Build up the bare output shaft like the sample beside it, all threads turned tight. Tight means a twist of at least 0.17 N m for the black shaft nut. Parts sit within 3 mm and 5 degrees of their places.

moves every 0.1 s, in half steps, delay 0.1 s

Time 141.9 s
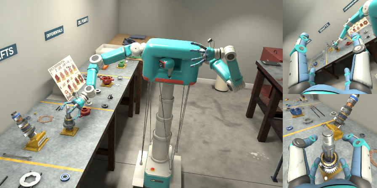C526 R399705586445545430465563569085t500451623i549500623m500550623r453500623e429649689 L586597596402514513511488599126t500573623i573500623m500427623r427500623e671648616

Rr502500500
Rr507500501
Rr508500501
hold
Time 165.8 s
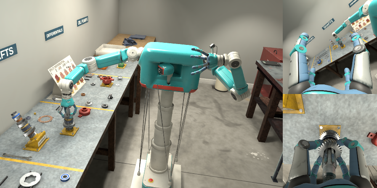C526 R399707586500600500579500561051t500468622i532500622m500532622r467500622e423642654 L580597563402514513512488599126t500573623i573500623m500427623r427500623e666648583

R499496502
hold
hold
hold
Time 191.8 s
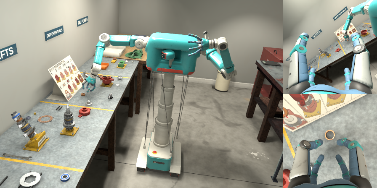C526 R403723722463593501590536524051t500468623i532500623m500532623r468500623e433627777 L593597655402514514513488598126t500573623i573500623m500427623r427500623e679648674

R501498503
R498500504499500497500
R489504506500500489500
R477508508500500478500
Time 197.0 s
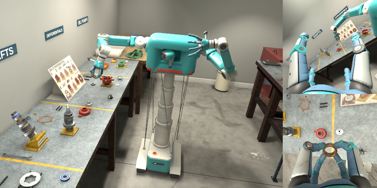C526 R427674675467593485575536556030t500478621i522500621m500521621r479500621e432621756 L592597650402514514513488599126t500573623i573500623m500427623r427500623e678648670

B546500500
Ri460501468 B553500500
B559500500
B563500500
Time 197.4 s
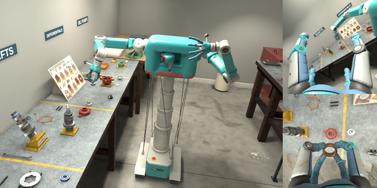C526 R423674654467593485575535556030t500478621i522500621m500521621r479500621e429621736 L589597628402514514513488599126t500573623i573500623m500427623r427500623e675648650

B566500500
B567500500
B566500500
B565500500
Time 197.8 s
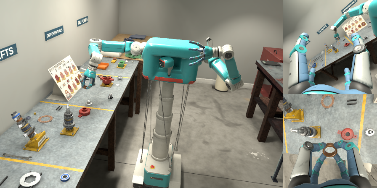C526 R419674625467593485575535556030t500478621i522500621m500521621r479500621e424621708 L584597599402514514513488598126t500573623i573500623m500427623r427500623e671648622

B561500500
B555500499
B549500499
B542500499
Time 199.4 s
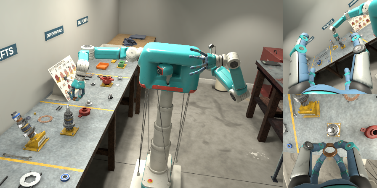C526 R411676586479597491578522558030t500478621i522500621m500521621r479500621e418623664 L578597561402514514513488598126t500573623i573500623m500427623r427500623e664648579

R492512494511496474500
R493510497511498479500
R496506498509498484500i460501469m499459464r540501466
R498502499504500491500
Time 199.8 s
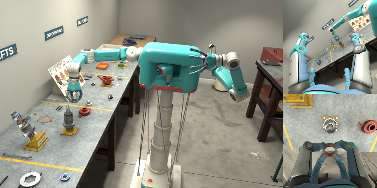C526 R410680585498600499579502561030t500478621i522500621m500521621r479500621e418628658 L578597561402514514513488598126t500573623i573500623m500427623r427500623e664648579

hold
hold
Ri460501470m499459464r540501466
R497498503i460501470m499459464r540501466
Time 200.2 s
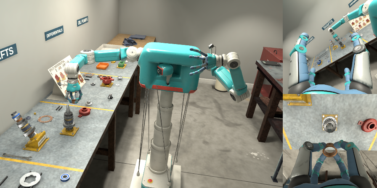C526 R410680585500600500579500561030t500478621i522500621m500521621r479500621e419629657 L578597561402514514513488598126t500573623i573500623m500427623r427500623e664648579

R479504504i460501470m499459464r540501466
R458508507i460501470m499459464r540501466
R451512508i460501470m499459464r540501466
R456516506499498502500i460501470m499459464r540501466
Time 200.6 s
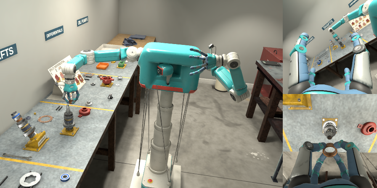C526 R404682586500600500579500561030t500478621i522500621m500521621r479500621e419630657 L578597561402514514513488598126t500573623i573500623m500427623r427500623e664648579

R472518504i460501470m499459464r540501466
R488520502i460501470m499459464r540501466
R497522503i460501470m499459464r540501466
R499526502i460501470m499459464r540501466
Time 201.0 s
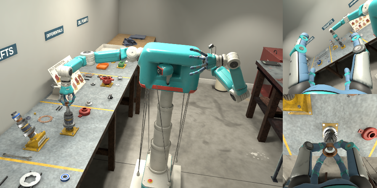C526 R399687586500600500579500561030t500478621i522500621m500521621r479500621e419631656 L578597561402514514513488598126t500573623i573500623m500427623r427500623e664648579

R500534500i460501470m499459464r540501466
R502542501i460501470m499459464r540501466
R499540502i460501470m499459464r540501466
R499534502i460501470m499459464r540501466
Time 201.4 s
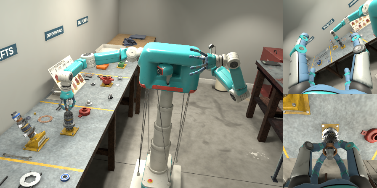C526 R399695586499600500579500562030t500478621i522500621m500521621r479500621e420635656 L578597561402514514513488598126t500573623i573500623m500427623r427500623e664648579

R499526502i460502470m499459464r540501466
R499518502i460502470m499459464r540501466
R499508502i460502470m499459464r540501466
Ri460502470r540501466
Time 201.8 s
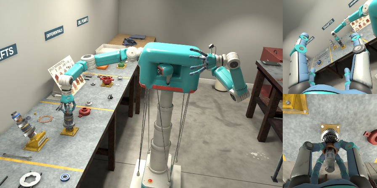C526 R399701586499600500579500562030t500478621i522500621m500521621r479500621e420638655 L578597561402514514513488598126t500573623i573500623m500427623r427500623e664648579

Ri460502470m499459464r540501466
R500500500i460502470m499459464r540501466
Rt500524486i468501480m499466475r534501477
Rt500509496i487501495m500486494r513501494
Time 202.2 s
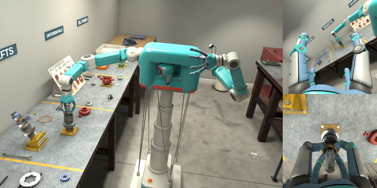C526 R399701586499600500579501562030t500478621i522500621m500521621r479500621e420638655 L578597561402514514513488598126t500573623i573500623m500427623r427500623e664648579

Rt500499500i501500500m500500501r499500500
Rt500498500i502500500m500502500r498500500
R500500500t500497500i503500500m500503500r498500500
Rt500497500i503500500m500503500r497500500
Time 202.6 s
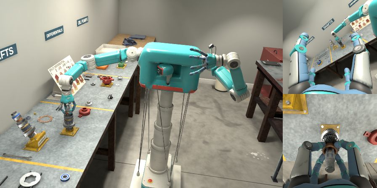C526 R399700586499600500579501561034t500476622i524500622m500523622r477500622e420638655 L578597561402514514513488598126t500573623i573500623m500427623r427500623e664648579

Rt500493501i506500501m500507501r493500501
Ri506500501m500508501r493500501
Rm500510501r494500501
Rm500509501
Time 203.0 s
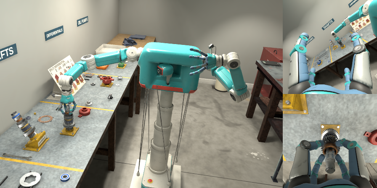C526 R399701586499600500579501562047t500470622i530500623m500529623r471500622e420639655 L578597561402514514513488598126t500573623i573500623m500427623r427500623e664648579

Rm500502500
Rm500499500
R499494502
Rm500498500
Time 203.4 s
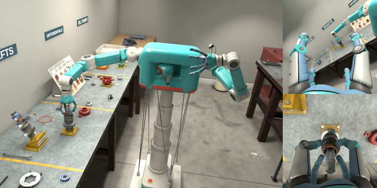C526 R399701586499600500579501562052t500469623i531500623m500534623r469500623e420639655 L578597561402514514513488598126t500573623i573500623m500427623r427500623e664648579

R500494500
hold
R501496503
hold
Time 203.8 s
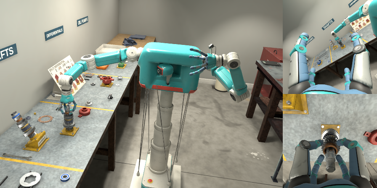C526 R399700586499600500579501562050t500469623i531500623m500532623r469500623e420638655 L578597561402514514513488598126t500573623i573500623m500427623r427500623e664648579

hold
R502464501t500496500i504500500m500503500r496500500
R501428503
R500406506500502500500
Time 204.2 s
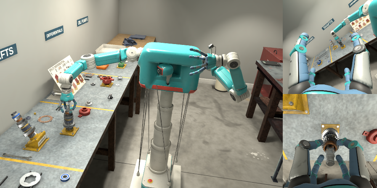C526 R399698586499600500579501562051t500468623i532500623m500533623r468500623e420637655 L578597561402514514513488598126t500573623i573500623m500427623r427500623e664648579

R497406512499506502500m500502500
R492432520498516506500
R489464528497528512500
R486482533497534514500
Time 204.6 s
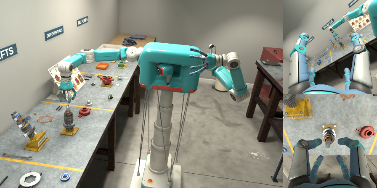C526 R397679589496600499584504554057t500465623i535500623m500536623r465500623e418628659 L578597561402514514513488598126t500573623i573500623m500427623r427500623e664648579

R484490534497534514500
R485496533497534514500
R487504531497534514500
R488512530497534514500
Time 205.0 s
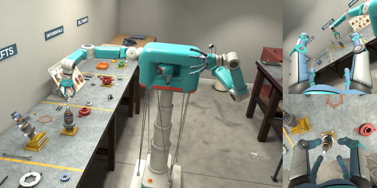C526 R394678595486599499593514533058t500465623i535500623m500536623r465500623e417623667 L578597561402514515513488598126t500573623i573500623m500427623r427500623e664648579

R489518528497534514500
R488524525496534516500
R488528523496534516500
R490528524497534514500
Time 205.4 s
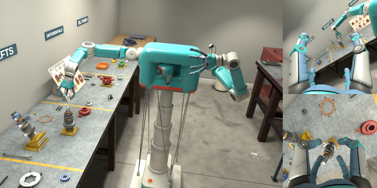C526 R391683602473596501596527505058t500465623i535500623m500536623r465500623e417620671 L578597561402514515513488598126t500573623i573500623m500427623r427500623e664648579

R489528526497534514500
R491524522497530512500
R493520517496522509500e500500500
R496510509498512506500
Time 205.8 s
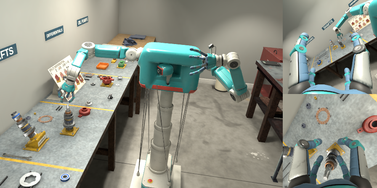C526 R389688606466594506592535483058t500465623i535500623m500536623r465500623e417621673 L578597561402514514513488598126t500573623i573500623m500427623r427500623e664648579

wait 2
L501498503
R498498504
B497500501
B491500500
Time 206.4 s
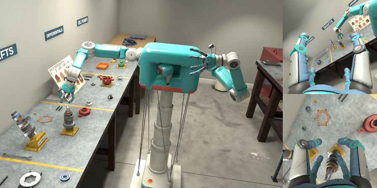C526 R388690607464593506590537478058t500465623i535500623m500536623r465500623e417621673 L578597561402514514513488598126t500573623i573500623m500427623r427500623e664648579

B483500500
L501494509 B476500500
R502496505 B470500500
B463500499
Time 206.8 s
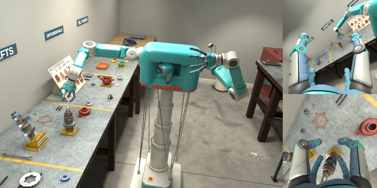C526 R389690612464593507590537478058t500465623i535500623m500536623r465500623e419621680 L579597566402514515513488598126t500573623i573500623m500427623r427500623e665648586

B457500499
B452500498
B446500498
B441500497
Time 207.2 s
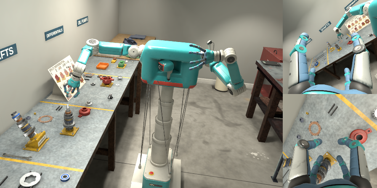C526 R392690632464593507590537478058t500465623i535500623m500536623r465500623e422621698 L582597586402514515513488598126t500573623i573500623m500427623r427500623e668648604

B438500497
B435501496
B432501496
B430500498
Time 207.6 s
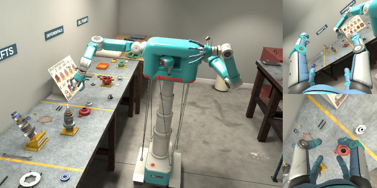C526 R396690660464593507590537478058t500465623i535500623m500536623r465500623e426621726 L586597612402514515513488598126t500573623i573500623m500427623r427500623e672648631

B429500499
B428500499
B429500498
B430500498
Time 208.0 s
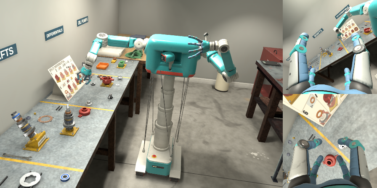C526 R401690692464593507590537478058t500465623i535500623m500536623r465500623e431621757 L591597644402514515514488598126t500573623i573500623m500427623r427500623e677648661

B432500497
B435500497
B438500497
B442500498
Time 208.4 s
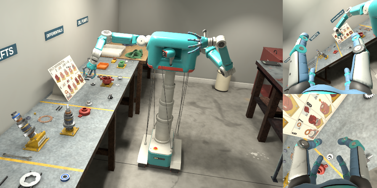C526 R406690722464593507590537477058t500465623i535500623m500536623r465500623e437621787 L596597673402514516514488598126t500573623i573500623m500427623r427500623e681648691

B446500498
B451500497
B456500497
B462500497
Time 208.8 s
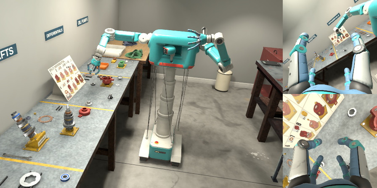C526 R410690746464593507590537477058t500465623i535500623m500536623r465500623e441621811 L600597697402514516514488598126t500573623i573500623m500427623r427500623e685648714

B469500497
B476500497
B483500498
B490500498
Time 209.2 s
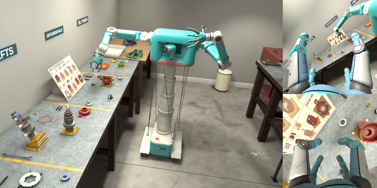C526 R413690761464593507590537477058t500465623i535500623m500536623r465500623e443621826 L602597711402514516514488598126t500573623i573500623m500427623r427500623e688648728

hold
hold
hold
hold
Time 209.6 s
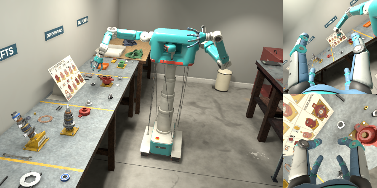C526 R413690763464593507590537477058t500465623i535500623m500536623r465500623e444621829 L602597713402514516515488598126t500573623i573500623m500427623r427500623e688648730

hold
hold
hold
R504524517500498500500
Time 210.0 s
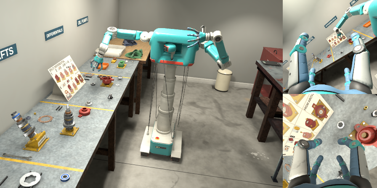C526 R413690764464593507590537476058t500465623i535500623m500536623r465500623e444621829 L602597713402514516515488598126t500573623i573500623m500427623r427500623e688648730

R509550536500496500500
R510568549502496501500
R511574552502496501500
R512568546500496500500
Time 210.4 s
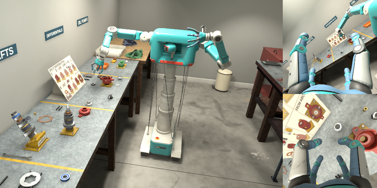C526 R414697768464593507590537478058t500465623i535500623m500536623r465500623e444621832 L602597713402514516515488598126t500573623i573500623m500427623r427500623e688648730

R509552536500496500500
R506528522
R501508507
hold
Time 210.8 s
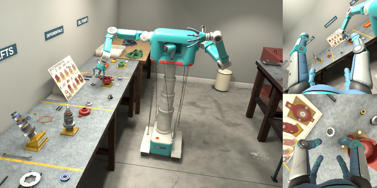C526 R416711778464593506591537481058t500465623i535500623m500536623r465500623e444623835 L602597713402514516515488598126t500573623i573500623m500427623r427500623e688648730

hold
R488502508498500488500
R474508515496500477500
R464510520494500472500
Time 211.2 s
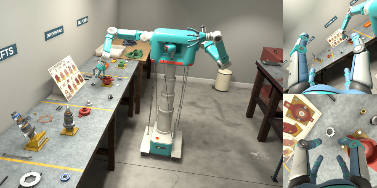C526 R415712778467594506592534481058t500465623i535500623m500536623r465500623e444623835 L602597713402514516515488598126t500573623i573500623m500427623r427500623e688648730

R462512519493500469500
R462514519494500467500
R465516516493498469500
R475524514496498479500
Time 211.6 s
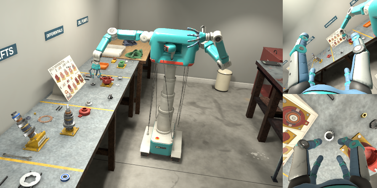C526 R408715782489599502597511480058t500465623i535500623m500536623r465500623e444626836 L602597713402514516515488598126t500573623i573500623m500427623r427500623e688648730

R485534509498500488500
R493540506
R498544504
R499546502
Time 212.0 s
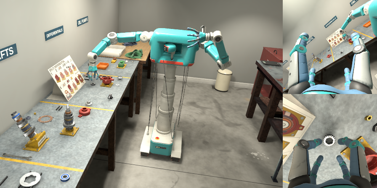C526 R404723784500600500598500480058t500465623i535500623m500536623r465500623e445636834 L602597713402514516515488598126t500573623i573500623m500427623r427500623e688648730

R499546502
R500540500
R500532500
R501518503
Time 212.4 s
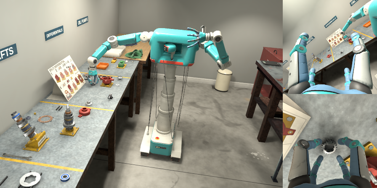C526 R404732784500600500598500480058t500465623i535500623m500536623r465500623e446644831 L602597713402514516515488598126t500573623i573500623m500427623r427500623e688648730

hold
hold
hold
hold
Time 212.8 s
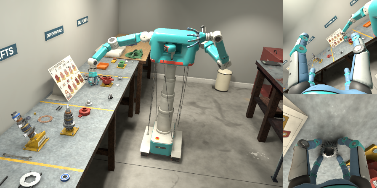C526 R404736784500600500598500480058t500465623i535500623m500536623r465500623e447646830 L602597713402514516515488598126t500573623i573500623m500427623r427500623e688648730

Rt500503500i496500500m500496500r504500500
Rt500511500i488500500m500488500r511500500
Rr511500500
Rt500503500i497500500m500497500r503500500
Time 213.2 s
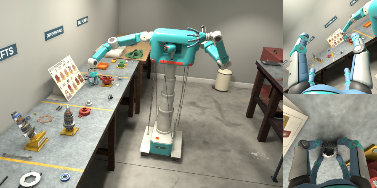C526 R404736784500600500598500480055t500466623i534500623m500534623r466500623e447646830 L602597713402514516515488598126t500573623i573500623m500427623r427500623e688648730

Rt500508496i486500494m500486494r515500494
Rt500522488i469500481m500468481r532500481
Rt500533479i457500466m500456466r544500466
Rt500531480
